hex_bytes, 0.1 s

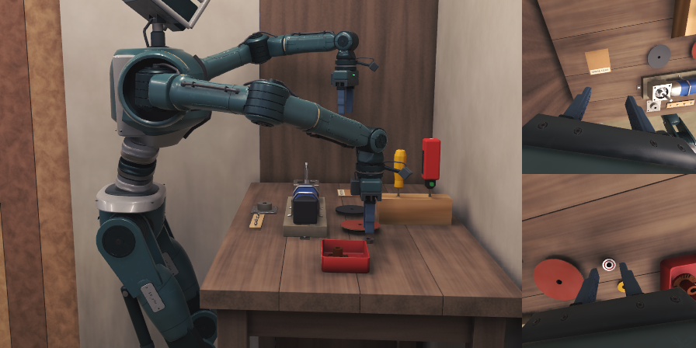R 258 406 1492, 1 100 0, -8 0 -100, 38. L 263 170 2002, 0 100 -1, -45 0 -89, 62. Base. Camera 448, 0 18 98, 100 0 0

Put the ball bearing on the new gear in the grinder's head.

8057FC85F800800800A83800800800800800800708800800800
